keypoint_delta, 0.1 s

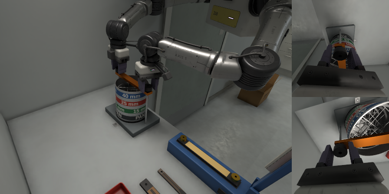R -106 364 759, 0 100 1, 64 0 -77, 44. L 28 364 606, 0 100 0, -91 0 -42, 44. Base. Camera 593, 3 56 83, 100 -6 0

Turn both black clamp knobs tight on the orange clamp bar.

R500500501523500466477500532 L500501500538500514463500486
